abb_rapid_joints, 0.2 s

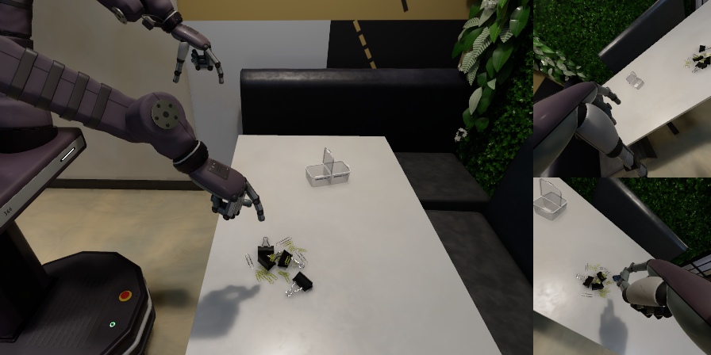R joints 9 38 14 99 -72 27 56, 713 -210 179, -8 0 -100, 100 0 -8, 0, tips 35 89 106, 29 118 140, 6 32 67, -9 29 61, -21 30 56. L joints -9 6 -2 121 -53 26 44, 581 237 320, 0 0 -100, -100 0 0, 82, tips 15 25 137, 15 -109 141, 7 -35 80, -9 -32 70, -22 -32 63. Torso joints 521. Camera 827 -711 634, -4 82 -57, 100 4 -1
T_ROB_R: MoveAbsJ [8.9,37.6,14.3,98.9,-71.8,26.7,55.6], vmax, fine, tool0;
T_ROB_R: g_MoveTo 0.0;
T_ROB_R: Set_thumb [34.7,89.0,105.6];
T_ROB_R: Set_index [29.5,117.7,140.4];
T_ROB_R: Set_middle [5.6,31.6,67.0];
T_ROB_R: Set_ring [-8.5,28.9,61.0];
T_ROB_R: Set_little [-21.0,30.1,55.9];
T_ROB_L: MoveAbsJ [-9.0,5.5,-1.6,121.4,-53.0,25.8,43.9], vmax, fine, tool0;
T_ROB_L: g_MoveTo 81.9;
T_ROB_L: Set_thumb [15.1,24.7,137.3];
T_ROB_L: Set_index [15.1,-109.4,140.5];
T_ROB_L: Set_middle [6.7,-34.9,80.2];
T_ROB_L: Set_ring [-9.1,-32.2,70.4];
T_ROB_L: Set_little [-22.1,-31.8,62.8];
Set_torso [521.5];

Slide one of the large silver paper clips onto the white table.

T_ROB_R: MoveAbsJ [8.5,46.1,12.2,92.4,-75.8,24.8,58.0], vmax, fine, tool0;
T_ROB_R: Set_thumb [34.6,89.4,105.2];
T_ROB_R: Set_middle [5.7,31.4,67.2];
T_ROB_R: Set_little [-21.2,30.1,56.7];
T_ROB_L: MoveAbsJ [-9.0,5.5,-1.6,121.5,-52.9,25.7,43.9], vmax, fine, tool0;
T_ROB_L: g_MoveTo 81.6;
T_ROB_L: Set_thumb [15.0,24.4,137.4];
T_ROB_L: Set_index [15.4,-109.3,140.6];
T_ROB_L: Set_middle [6.7,-35.0,80.6];
T_ROB_L: Set_ring [-9.2,-32.0,70.8];
T_ROB_L: Set_little [-21.9,-31.3,63.2];
